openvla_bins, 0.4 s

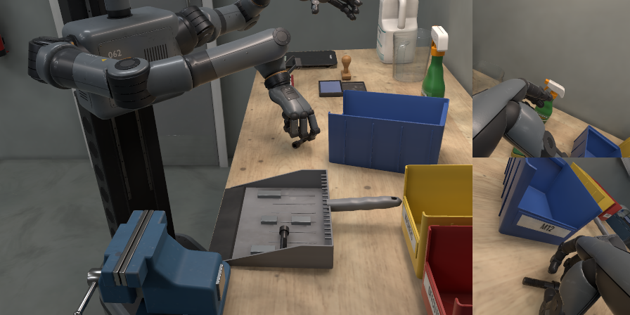R 155 -47 1157, 7 88 47, 50 38 -78, 11, tips 17 27 108, 26 65 109, 6 44 75, -13 40 67. L 255 -383 1199, 29 80 -53, -95 17 -27, 96, tips 17 13 122, 29 -106 123, 6 -107 125, -18 -107 121. Camera 541, -8 -88 -48

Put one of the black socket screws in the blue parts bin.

129 138 133 128 128 128 30 128 128 128 128 128 128 128 128 128 128 128 128 128 128 128 128 128 128 255 128 128 128 128 128 128 128 128 128 128 128 128
